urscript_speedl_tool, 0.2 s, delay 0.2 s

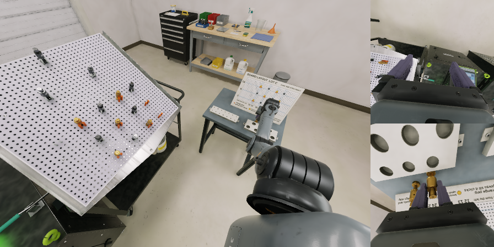R 586 743 635, 19 94 28, -83 0 56, 26. L -325 272 -187, 0 100 0, -51 0 -86, 94. Base. Head -60 52. Camera 1611, 0 79 61, 100 0 0

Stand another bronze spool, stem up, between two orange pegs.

speedl(in_tool([-0.022, 0.003, -0.065, 0.00, 0.00, 0.00]), a=5) # right
rq_move(255) # right
speedl(in_tool([0.000, 0.000, 0.000, 0.00, 0.00, 0.00]), a=5) # left
rq_move(0) # left
set_base([0.000, 0.000, 0.00])
set_head([0.00, 0.00])
